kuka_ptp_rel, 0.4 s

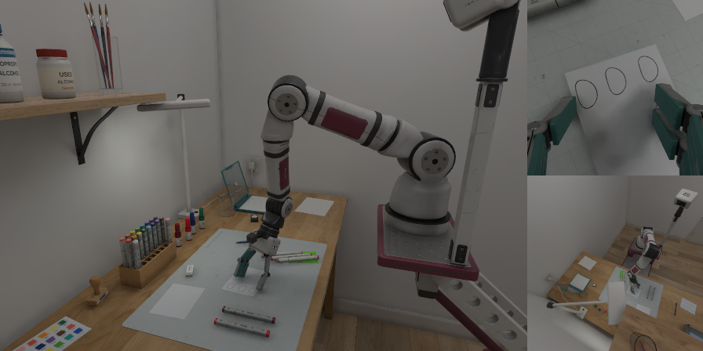R joints -17 62 -17 120 119 42 5, 682 113 773, 25 42 -87, 91 -41 7, 76. Torso joints 476. Camera 361 958 1384, 30 -91 -29, -95 -31 0

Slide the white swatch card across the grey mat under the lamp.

PTP_REL {A1 5.18, A2 1.01, A3 -0.85, A4 -6.92, A5 -10.27, A6 -0.82, A7 6.95}
GRIP(76.1)
